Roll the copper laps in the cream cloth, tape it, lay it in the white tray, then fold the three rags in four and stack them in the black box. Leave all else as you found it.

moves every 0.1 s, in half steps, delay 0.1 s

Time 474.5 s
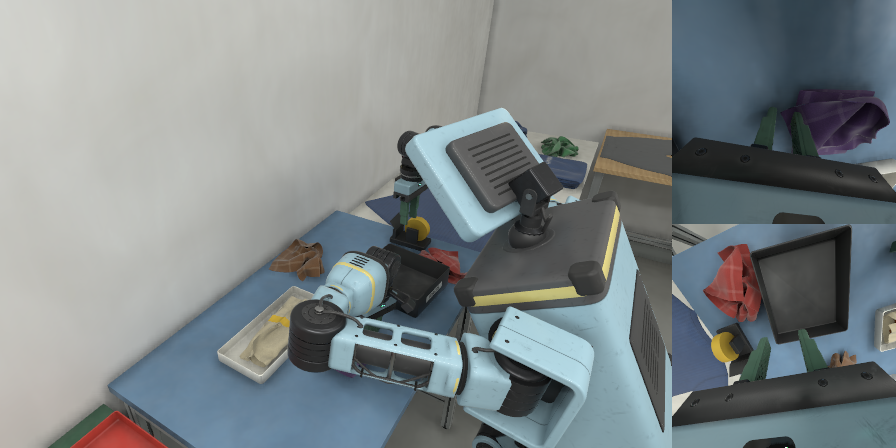C530 R551660525500600500438500421040e617627559 L520706456490599491427486433022e490641393

hold
L500502500
hold
hold
L500504500502500499496
L499504498503500497500
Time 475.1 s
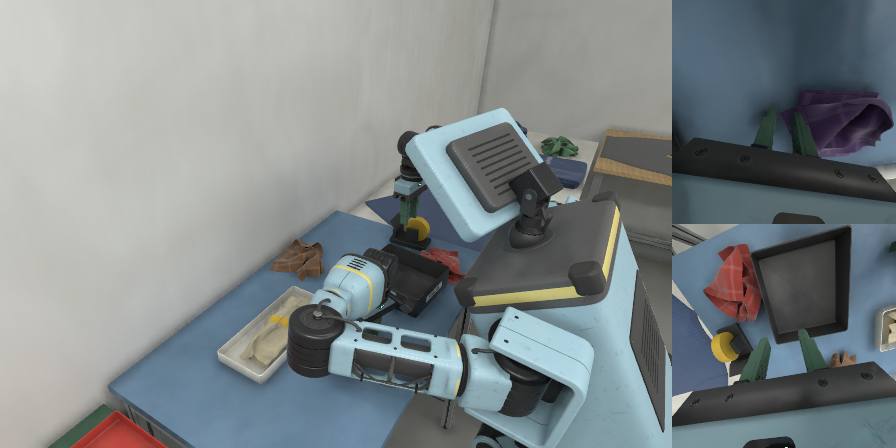C530 R551660525500600500438500421040e617627559 L520707456492599493427489432022e490642391

L497504497503500497496
hold
L499504498500500500496
L497504497
L497504497500500500497
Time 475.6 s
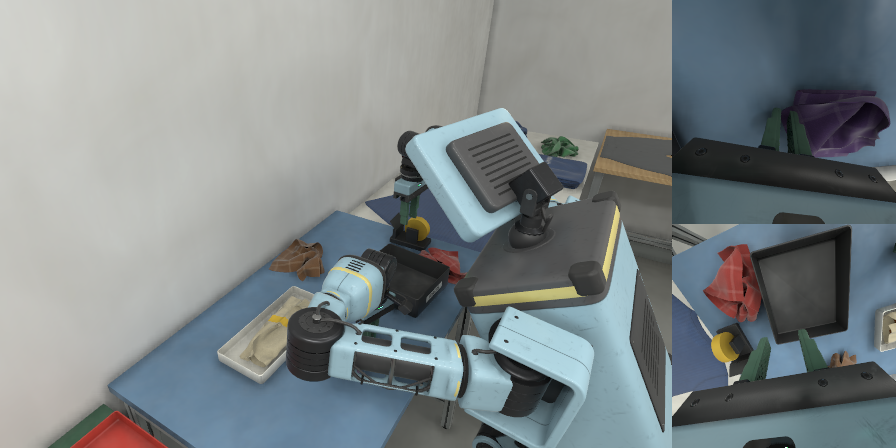C530 R551660525500600500438500421040e617627559 L519706455493600494427491432011e490642389

hold
L499506498501500497497
L497506497
L499506498500500500500
L499506498
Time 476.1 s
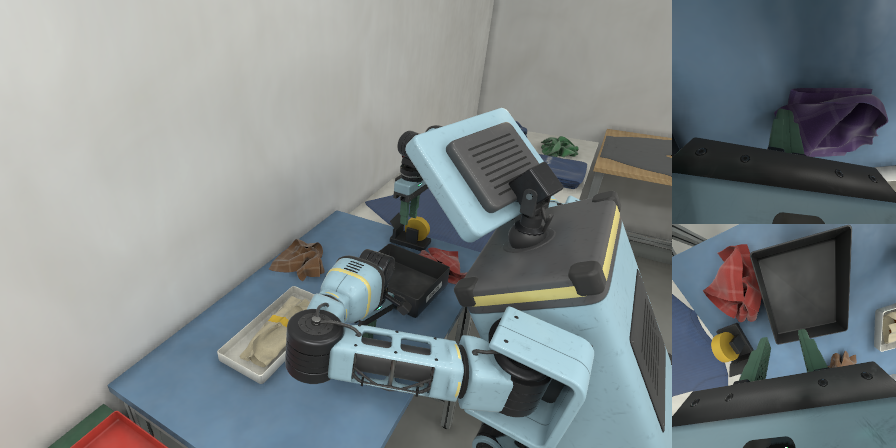C530 R551659525500600500438500421040e617627559 L518706455494600494427492432000e489642388

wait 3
L500504500
L503504501501500497500
L506504504503500497500
L509504505503500497500
L509504507503500497500
